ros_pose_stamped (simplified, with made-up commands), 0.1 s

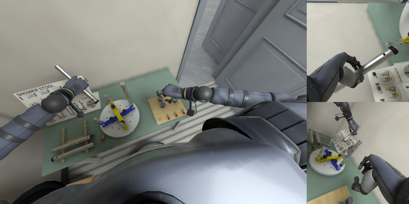R 371 -173 303, 28 30 -91, 62 67 41, 14, tips 17 26 106, 17 67 107, 6 44 74, -10 40 66, -22 39 59. L 591 255 344, 71 39 -59, -50 87 -2, 22, tips 16 -28 124, 24 -65 125, 7 -65 125, -10 -43 56, -22 -42 51. Base. Head -20 62. Camera 111 -22 820, 44 -16 -88, -34 -94 0
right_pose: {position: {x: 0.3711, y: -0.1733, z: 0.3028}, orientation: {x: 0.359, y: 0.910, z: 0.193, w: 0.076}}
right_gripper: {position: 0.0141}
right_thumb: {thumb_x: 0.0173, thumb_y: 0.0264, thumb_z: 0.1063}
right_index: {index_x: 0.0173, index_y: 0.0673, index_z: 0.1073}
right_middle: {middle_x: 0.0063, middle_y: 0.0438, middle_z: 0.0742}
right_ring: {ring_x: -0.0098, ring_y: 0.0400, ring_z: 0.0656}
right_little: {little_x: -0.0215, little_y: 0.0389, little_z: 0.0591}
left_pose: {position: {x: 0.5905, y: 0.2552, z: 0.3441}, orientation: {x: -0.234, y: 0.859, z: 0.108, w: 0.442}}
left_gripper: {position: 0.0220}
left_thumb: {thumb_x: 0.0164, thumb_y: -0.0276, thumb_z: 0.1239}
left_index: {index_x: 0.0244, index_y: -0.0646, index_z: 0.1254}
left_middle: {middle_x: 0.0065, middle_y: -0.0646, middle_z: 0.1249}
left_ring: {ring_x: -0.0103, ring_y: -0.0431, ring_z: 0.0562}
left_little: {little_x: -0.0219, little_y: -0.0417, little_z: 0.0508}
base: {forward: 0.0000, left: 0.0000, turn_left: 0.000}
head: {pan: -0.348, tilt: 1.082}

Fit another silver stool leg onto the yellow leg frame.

right_pose: {position: {x: 0.3708, y: -0.1732, z: 0.3028}, orientation: {x: 0.359, y: 0.910, z: 0.193, w: 0.076}}
right_gripper: {position: 0.0142}
right_thumb: {thumb_x: 0.0173, thumb_y: 0.0260, thumb_z: 0.1064}
right_index: {index_x: 0.0165, index_y: 0.0672, index_z: 0.1080}
right_middle: {middle_x: 0.0063, middle_y: 0.0438, middle_z: 0.0743}
right_ring: {ring_x: -0.0098, ring_y: 0.0400, ring_z: 0.0657}
right_little: {little_x: -0.0210, little_y: 0.0390, little_z: 0.0584}
left_pose: {position: {x: 0.5898, y: 0.2322, z: 0.3516}, orientation: {x: -0.217, y: 0.818, z: 0.127, w: 0.517}}
left_gripper: {position: 0.0073}
left_thumb: {thumb_x: 0.0194, thumb_y: -0.0547, thumb_z: 0.1139}
left_index: {index_x: 0.0220, index_y: -0.0499, index_z: 0.1205}
left_middle: {middle_x: 0.0053, middle_y: -0.0523, middle_z: 0.1201}
left_ring: {ring_x: -0.0106, ring_y: -0.0425, ring_z: 0.0559}
left_little: {little_x: -0.0215, little_y: -0.0416, little_z: 0.0507}
head: {pan: -0.345, tilt: 1.081}
